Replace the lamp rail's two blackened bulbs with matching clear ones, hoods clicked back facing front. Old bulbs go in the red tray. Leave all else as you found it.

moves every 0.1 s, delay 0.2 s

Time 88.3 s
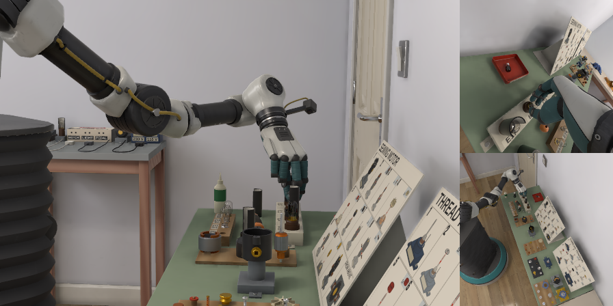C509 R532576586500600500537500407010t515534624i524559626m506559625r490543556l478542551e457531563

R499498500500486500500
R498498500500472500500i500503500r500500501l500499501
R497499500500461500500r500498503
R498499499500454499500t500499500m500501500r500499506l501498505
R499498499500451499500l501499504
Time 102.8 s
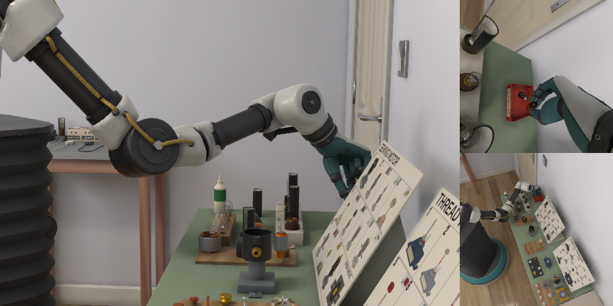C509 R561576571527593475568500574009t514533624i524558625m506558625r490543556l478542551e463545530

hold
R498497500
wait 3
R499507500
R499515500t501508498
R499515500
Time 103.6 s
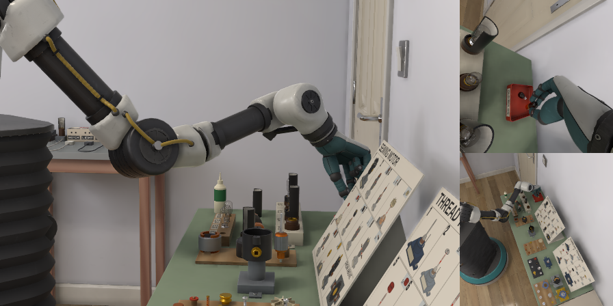C509 R561575571527593475568500574009t514534624i524558625m506558625r490543556l478542551e463545530

R499510500
R498504500
R498500500
R499498500
hold
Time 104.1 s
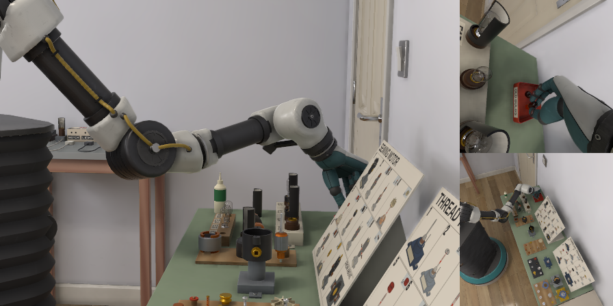C509 R561583571527593475568500574009t515533624i524558625m506558625r490543556l478542551e462546530

Rt501506498i499497499m500497499
Rt500502500i500499500m500499500
Rt500499500i500501500m500501500
Rt500497500i500503500m500503500
R499496500t500495500i500505500m500505500
R499487500t500493500i500508500m500509500r500500503l500498504
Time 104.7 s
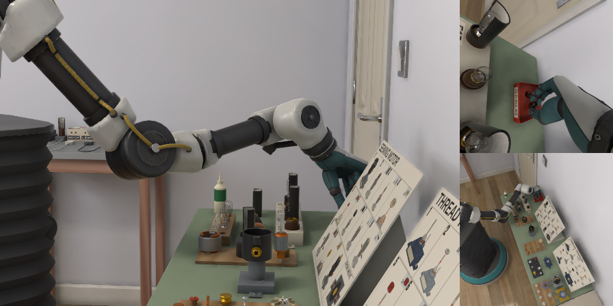C509 R561583571527593475568500574011t515532625i524559625m506558626r490543556l478542551e462546530

R499476500t500496500i500506500m500507500r500499504l500499503
R499464500m500504500r500498507l501498506
R498458500r500499504
R492461501501499501500r500500504l500500503
R484470503502498502500r500500502l500500502
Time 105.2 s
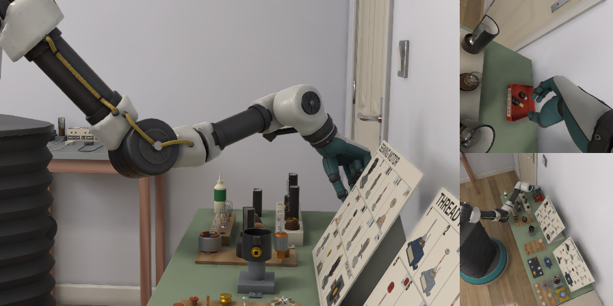C509 R561574571528593475568500574026t515526625i524567625m506567626r490541560l478540555e464545530

R474483504503498504500r500500502l500500502
R463493506504498505500r500500502
R452498507505497506500r500500502
R445499509506496508500r500499501
R442500509506496509500
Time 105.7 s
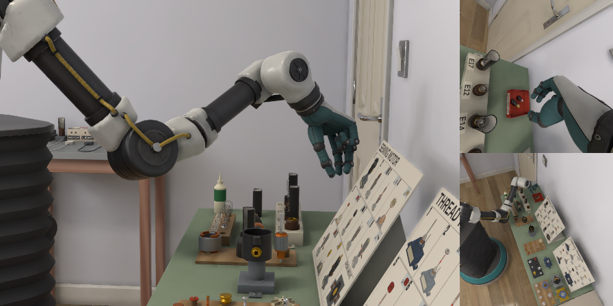C509 R551561573524595480565500576026t515526625i524567625m506567626r490541565l478539559e462547528

R442500510506496509500
R442500510506496509500
R443500510506496509500
R450500509506496508500
R460502507505497507500
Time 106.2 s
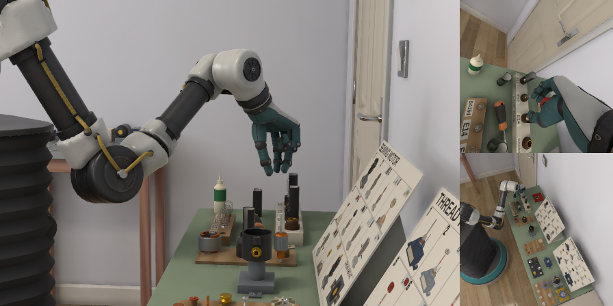C509 R520562579511599492559500580026t515526625i524567625m506567626r490540566l478539559e447557525

R472510505503498505500
R481518503501498504500
R490520502
R497518501
R499511500
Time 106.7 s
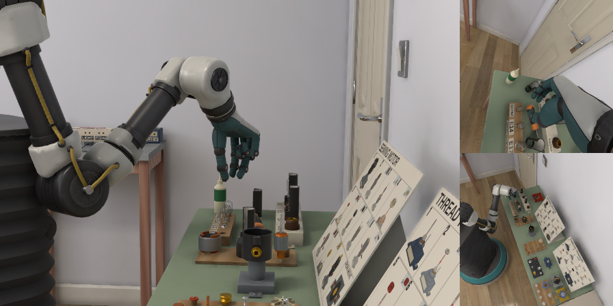C509 R500567582500600500555500583026t515526625i524567625m506567626r490540566l478539559e433562526

R499503500
hold
hold
R499499500
hold
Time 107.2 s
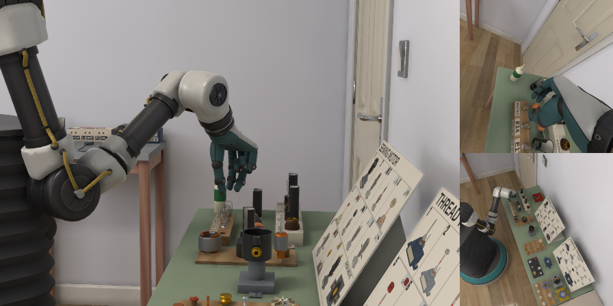C509 R500572583500600500555500584026t515526625i524567625m506567626r490540566l478539559e431562524

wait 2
R499507500
R499516500
R498519500
R498516501
R499510500
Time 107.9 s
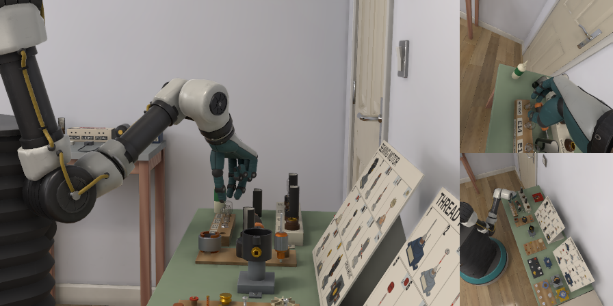C509 R500577582500600500555501584026t515526625i524567625m506567626r490540566l478539559e429563523

R499502500
hold
hold
Rt500506500i499496500m500494500
hold
Ri500496501m500494500
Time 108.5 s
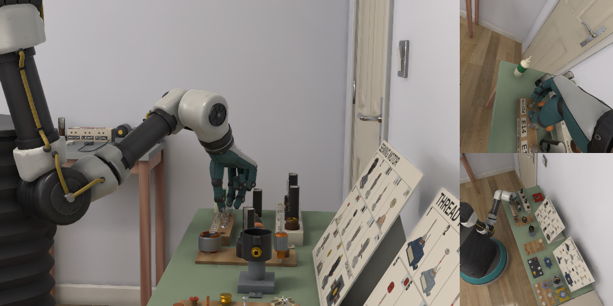C509 R500581583500600500555500584026t515527625i524567625m506567626r490540566l478539559e427563522

Rt500505500i500496501m500494500
Rt500505500i500495500m500494500
Rt500503500i500493500m500497500
Rt500500499i500493499m500500499
Rt501506498i500497499m500496498
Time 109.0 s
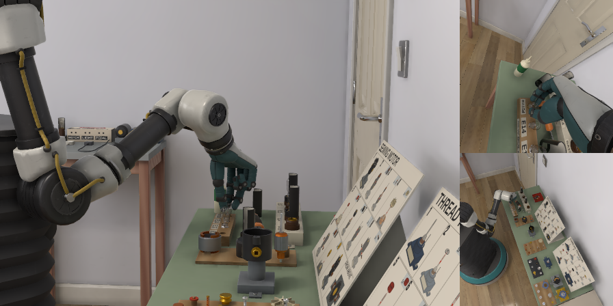C509 R500581583500600500555500584012t515533625i524560626m506559627r490540566l478539559e427563522

Rt501513496i499496498m500493497r500500498l501500499
Rt502517495i499496498m500492497r500500497l501500497
R499497500t502515496
R499491500i498494498r500500497
R499483500t501513496r500500497l501501498
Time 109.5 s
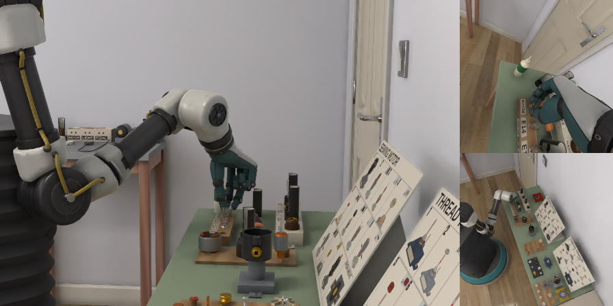C509 R500581583500600500555500584009t515534624i524559626m506558626r490540564l479539557e427563522

R499475500l501501498
R499471500r500500497l500500498
R500468499l500500498
R503470497r500501497l500500498
R510478490500499500500
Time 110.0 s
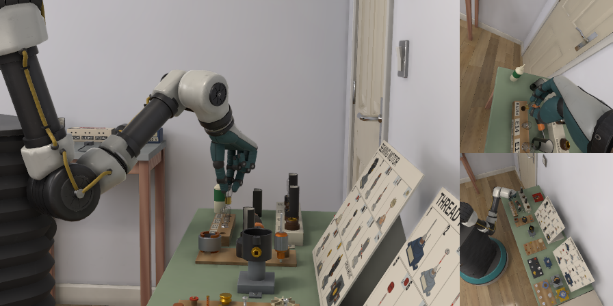C509 R500570582500600500555500584009t515535625i524559626m506558626r490540560l479540554e431562524

R517487482l500501498
R526494473500498500500
R534497466500497500500r499501499
R538498462501496500500t501514496m499492497l500501499
R538499462501496500500t501516495i499492497m499491496r500501499
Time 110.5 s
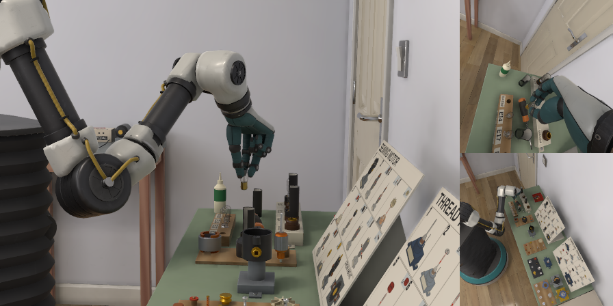C509 R510563573500600499553501585009t515535625i524559626m506558626r490541557l478541551e446558512

R533498467t502517494i499491497r500501499
R527499473500498499500t502518494m500490496r500502499
R518504481500498499500
R511510488t502516495i498492497m500491496
R504515495t501514495i498493497m499492496
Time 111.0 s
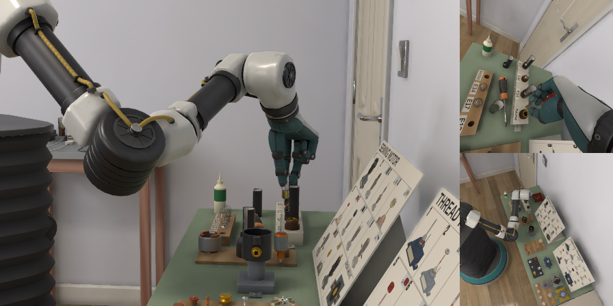C509 R528563555500600500548500588008t515535624i525558626m506558626r490543556l478542551e463539481

R501515499t501513496
R499510501i498494498m500493497
hold
hold
hold
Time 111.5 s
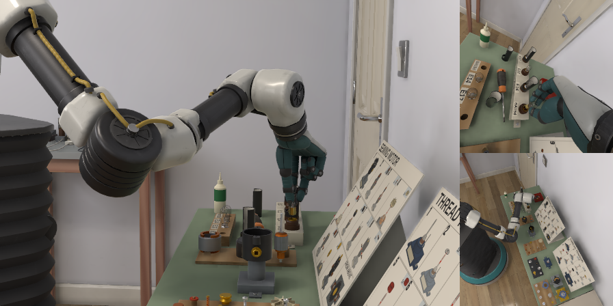C509 R530570553500600500548500588009t515534625i524559625m506558626r490543556l478542551e462539479

R498501499
R498504499
R499506500
R499505501
R499502501
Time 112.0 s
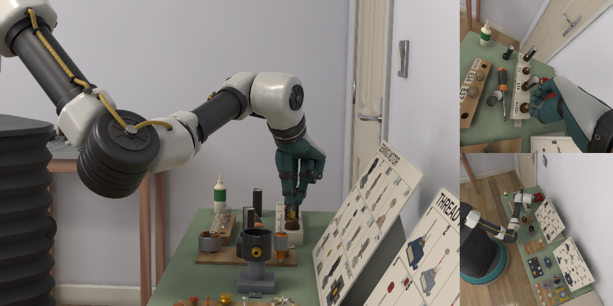C509 R530572553500600500548500588009t515534625i524559626m507558626r490543556l478542551e461540479

hold
R499498500
hold
R499498500500501500500t502515495i499492497m499492496
R499499500500508500500t502517494i498491497m499490496
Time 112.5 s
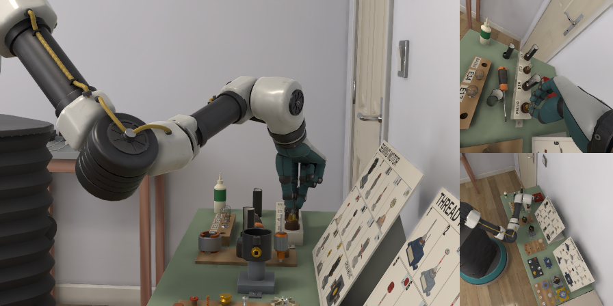C509 R530573553500600500548500588009t515534625i524559626m507558626r490543556l478542551e460541480

R498500500500515500500t502518494
R498501500500519500500
R498501500500520500500
R499500500500520500500
R499500500500520500500t502520493i498489496m499489494
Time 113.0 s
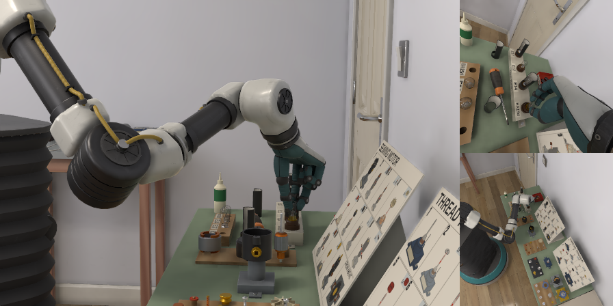C509 R530574553500600500566500575008t515535624i524559626m506558626r490543556l478542551e457544482

R498500500499520500500t502522492i498488496m499488494
R498500500499520500500t503524490i498487495m499487493
R499499500500520500500
R499499500500519500500
R499499500499520500500m501488494
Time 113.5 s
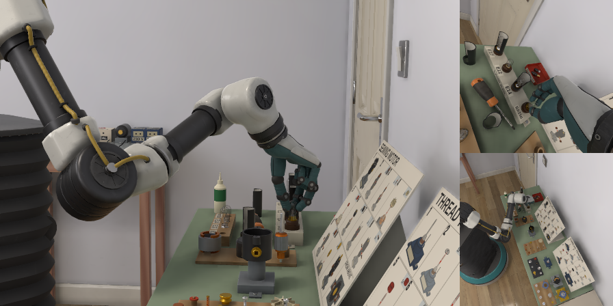C509 R530574553500600501589500545007t515536624i524558626m505557626r490543556l478542551e451552491

R499499500499520500500t502517494i497491496m501492496
R499499501500520500500i497490496m501491496
R499499501500519500500t503520492i497489496m499489495
R499499500499519500500t504523491i497488495m499488494
R499499500499520500500t504524490i497488495m499487493
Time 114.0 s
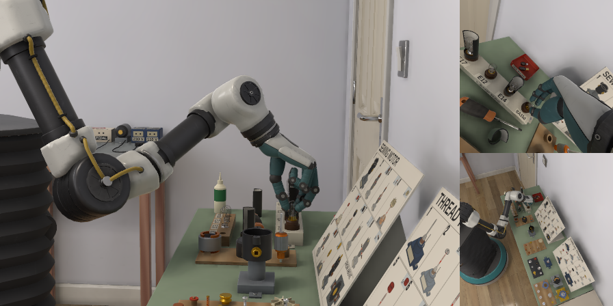C509 R530574553500600501600500509008t514535624i524558625m506558626r490543556l478542551e446557505

R499499500500520500500m500487494
R499498500500520500500t506524491
R499498500500520500500
R499498500500519500500
R499498500499515500500t510524491m499486493
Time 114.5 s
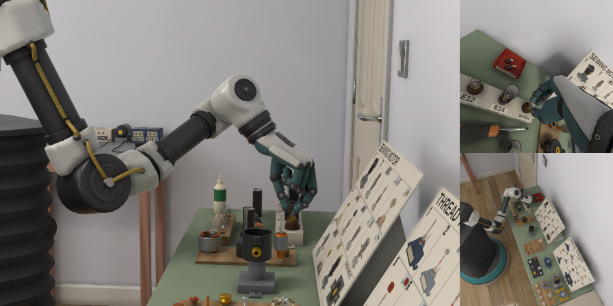C509 R530574554500600500596500473007t511536624i524557625m506558626r490543556l478542551e445558518

R499498500500493500500
hold
R498498499t513524490i498490496
hold
hold
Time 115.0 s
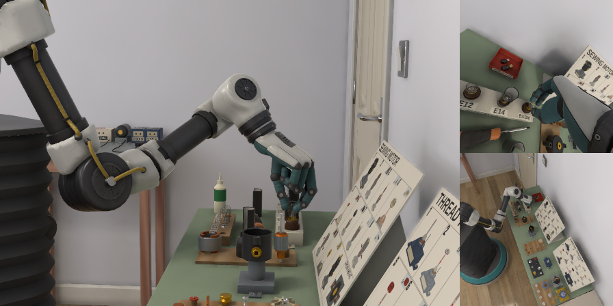C509 R530574554500600501595501468007t510536624i524557625m505558626r490543556l478542551e445558521

R499498500500501500500t507513496i498494498m500492497
Rt500501500i499499500m500499500
Rt500498500i499502500m500502500
R499496500t500496500i500504500m500504500
R499488500t502493500i500507500m500507499r500499502l500499501
R499478500t503493500i500508500m501506499r500498503l500498504
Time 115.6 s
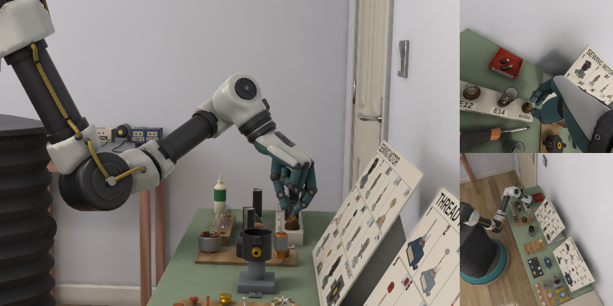C509 R530574554500600501595501468009t510535624i524558625m505560626r490543556l478542551e445558521

R498470500500499499500t503496500i499504500m501503499r500498506l501497504
R497468500500497500500t503499500r500499504l501499505
R495476501500491500500i500499500
R492486502500483500500r500500502l500500502
R488494503500475500500r500500502l500500502
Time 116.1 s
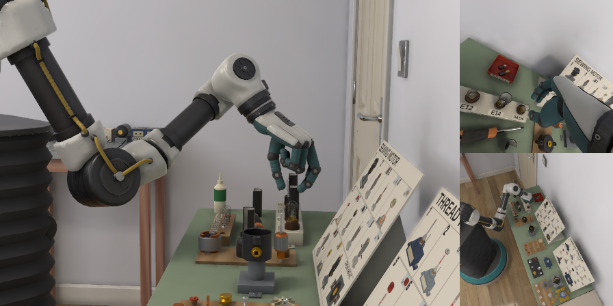C509 R529563554500600501595500469023t514528624i524566625m506566625r490541561l478539555e449556522

R485497504500469500500
R483498504500465500500r500500502l500500502
R483499504500464500500r500500502
R483499504500464500500l501500501
R482498505501464500500r500499501l501500501
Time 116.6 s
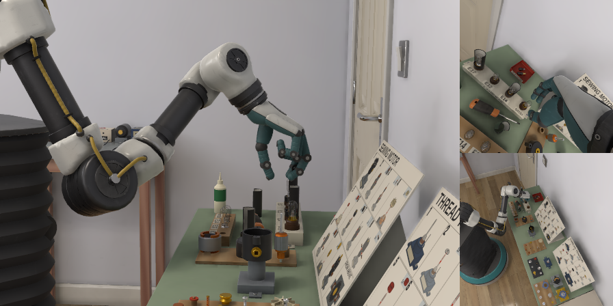C509 R523560555500600500598500518023t515528624i524565625m506566625r490541564l478539558e449557508

R482498505501463500500r500499501
R482499505501463501500
R484498505501465501500
R485498505501468501500
R489498504501476500500
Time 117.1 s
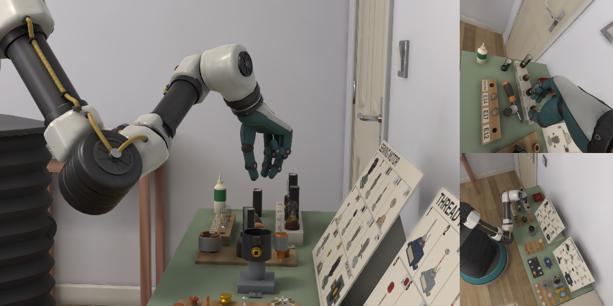C509 R514560557500600500565500576023t515528624i524565625m506566625r490540566l479539560e455545481

R492499502500484500500
R496499501500492500500
hold
hold
hold
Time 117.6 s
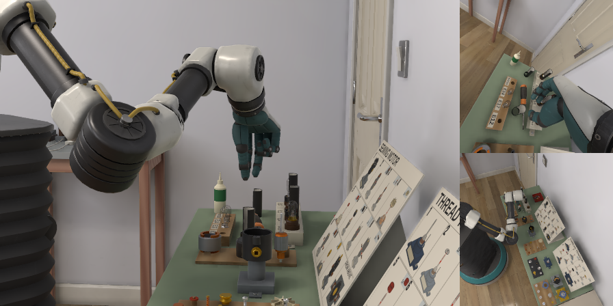C509 R509560559500600500531500595023t515528624i524565625m506566625r490540566l479539560e460536473

hold
hold
R499499501
hold
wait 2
Rt500499501i499502501m500499500
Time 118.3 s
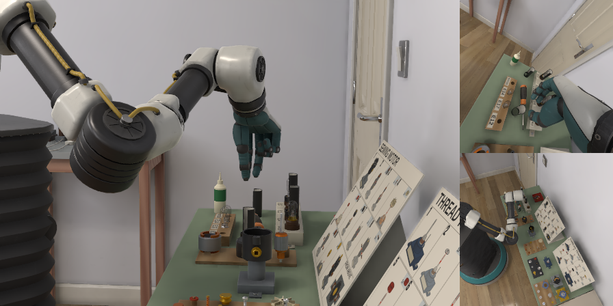C509 R510560559500600500531500595023t515528624i524565625m506566625r490540566l479539560e460536473

Rt500491502i499512503m499492496
Rt500477502i497526502m499482478
Rt501466499i494533498m500480461
Rt500469497i493528496m500487461
Ri497516496m501495475
Rt500491498i497507498
Rm500499494
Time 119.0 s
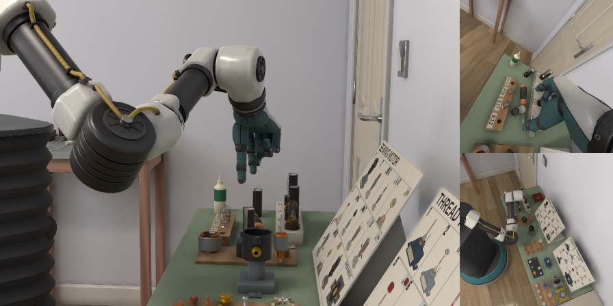C509 R510560559500600500531500595060t515497625i518599626m505544588r490540566l479539560e460536473

Rm500501495
R499499500500499500500t500506501i499488502
R499499500500495500500t500511501
R499500501500491500500t500514501i500487501
R499501501500485500500t500513500i500489500
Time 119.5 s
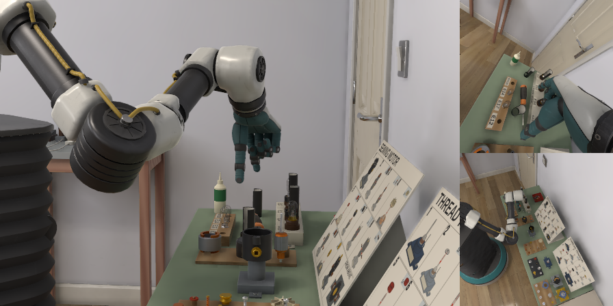C509 R510560559500600500530500595070t515489623i515604624m506544575r490540566l479539560e460536473

R499502501500480500500t500512500i500489500
R499502500500478500500t500513500i500489500
R499503501500478501500t500513500i500489500
R499504501500481501500t500503500i500498500
R498506500500486500500t501510499i501490499m500500498r500500498l500500498
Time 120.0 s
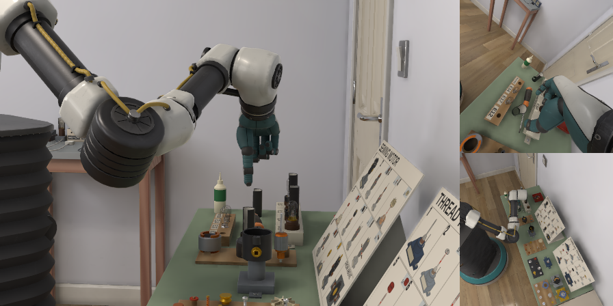C509 R510562559500600500501500600040t515509624i515583626m506544574r490540566l479539560e464535475

R498512500500492500500t500502500i500496500m500499500r500500501l500499500
R499516500t500503500m500500501r500500501l500500501
R499517500t500503500i500496500m500500501r500500501l500500501
R499514500t501512498i501487497m500500498r500500497l500501498
R499507500t500501500i500501500m501500500r499500500l500500499
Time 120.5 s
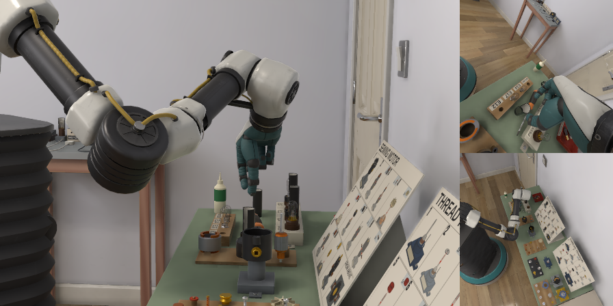C509 R510568559499600500479500598025t515519624i516574625m506543574r490540566l479539560e464539482

Rt499497500m500500501r500500501
Rl501500501
Ri499503500
hold
R499499500
